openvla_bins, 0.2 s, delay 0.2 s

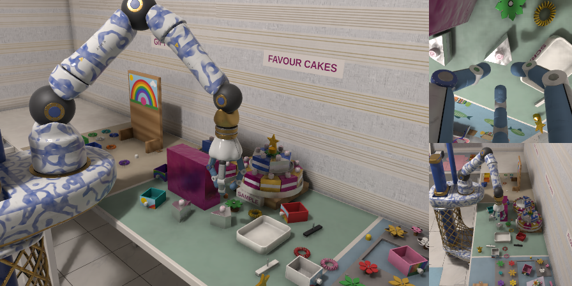R 27 120 1045, -3 93 36, 74 26 -62, 32, tips 0 -24 147, 21 12 147, -21 12 147. Base. Camera 1391, 2 -93 -36

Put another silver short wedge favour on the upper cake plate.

128 129 128 128 128 128 57 128 128 128 128 128 128 128 128 128 128 128 128
